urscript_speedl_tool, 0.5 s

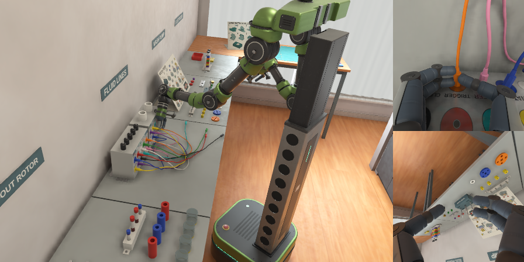R 427 807 1950, -40 88 26, -76 -16 -63, 47, tips 0 -33 130, 12 32 131, -12 31 130. L -151 1003 1590, -6 100 1, -20 0 -98, 2, tips 0 8 125, 12 -12 130, -12 -12 130. Base. Camera 1895, 4 53 85, 100 -7 0

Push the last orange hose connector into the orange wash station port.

speedl(in_tool([0.000, 0.001, 0.000, 0.00, 0.00, 0.00]), a=5) # right
rq_move(159) # right
set_thumb([0.000, 0.000, 0.000]) # right
set_index([0.000, 0.000, 0.000]) # right
set_middle([0.000, 0.000, 0.000]) # right
speedl(in_tool([0.027, 0.001, -0.002, 0.00, -0.03, 0.02]), a=5) # left
rq_move(255) # left
set_thumb([0.000, 0.000, 0.000]) # left
set_index([0.000, 0.000, 0.000]) # left
set_middle([0.000, 0.000, 0.000]) # left
set_base([0.000, 0.000, 0.000])
